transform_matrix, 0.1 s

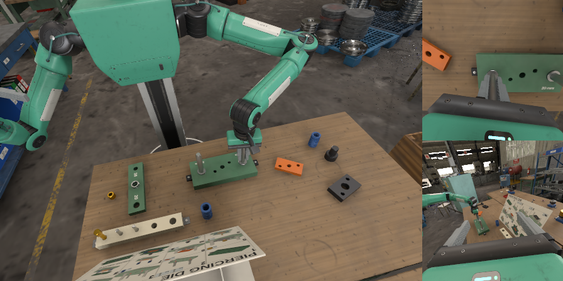R 500 -272 419, 37 91 -16, 93 -38 2, 110. L 507 301 66, 1 0 -100, -17 -99 0, 15. Base. Camera 963 132 697, -67 9 -74, 21 97 -8
right matrix: 0.045 0.926 0.374 0.500 0.159 -0.377 0.913 -0.272 0.986 0.019 -0.164 0.419; gripper: 0.110
left matrix: 0.986 -0.169 0.009 0.507 -0.169 -0.986 -0.001 0.301 0.009 0.000 -1.000 0.066; gripper: 0.015
base: 0.000 0.000 0.000

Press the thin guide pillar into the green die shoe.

right matrix: 0.044 0.926 0.375 0.500 0.158 -0.377 0.913 -0.272 0.986 0.019 -0.163 0.418
left matrix: 0.986 -0.168 0.008 0.507 -0.168 -0.986 -0.001 0.301 0.008 -0.001 -1.000 0.067; gripper: 0.000
